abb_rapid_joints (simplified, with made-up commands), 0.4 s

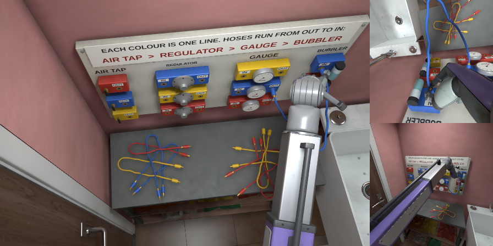R joints 23 109 183 -19 -67 -145, 731 -400 441, 58 -80 -13, 2 18 -98, 0, tips 16 38 121, 16 60 122, 7 33 70, -8 29 64, -17 31 56. Torso joints 686. Base. Camera 328 128 1277, 38 -9 -92, -24 -97 0
MoveAbsJ [23.4,108.6,183.3,-19.3,-67.1,-144.8], v10, fine, tool0;
g_MoveTo 0.0;
Set_thumb [15.6,37.7,120.8];
Set_index [16.5,59.5,121.8];
Set_middle [6.8,32.6,69.7];
Set_ring [-7.7,28.9,64.1];
Set_little [-16.6,30.6,55.9];
Set_torso [686.4];
Set_base [0.0,0.0,0.0];

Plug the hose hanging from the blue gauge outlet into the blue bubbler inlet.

MoveAbsJ [23.3,108.7,193.8,-19.2,-66.7,-144.8], v150, fine, tool0;
Set_thumb [20.6,70.7,101.8];
Set_index [23.5,22.5,102.8];
Set_middle [6.8,32.8,69.6];
Set_ring [-8.1,28.8,62.9];
Set_little [-15.8,30.7,57.5];
Set_base [-0.1,0.0,0.0];
